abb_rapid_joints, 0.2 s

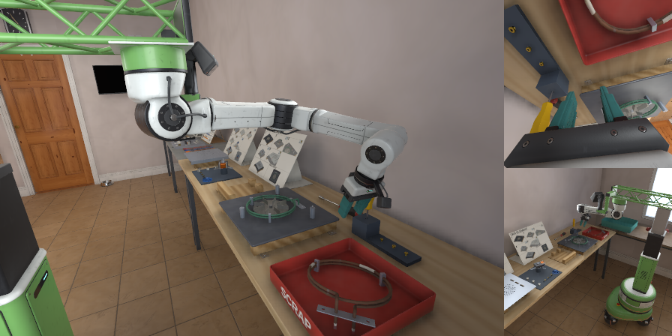R joints -14 86 100 83 -76 -102 -152, 798 -164 131, 5 41 -91, -99 12 0, 44. Torso joints 455. Base. Camera 281 -658 479, 37 88 -29, 91 -40 -5
MoveAbsJ [-14.2,86.4,99.7,83.1,-76.3,-101.6,-152.2], vmax, fine, tool0;
g_MoveTo 44.3;
Set_torso [455.3];
Set_base [0.0,0.0,0.0];

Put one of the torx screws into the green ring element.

MoveAbsJ [-10.5,84.9,98.2,76.0,-76.5,-98.1,-148.9], vmax, fine, tool0;
g_MoveTo 15.3;
Set_torso [454.2];
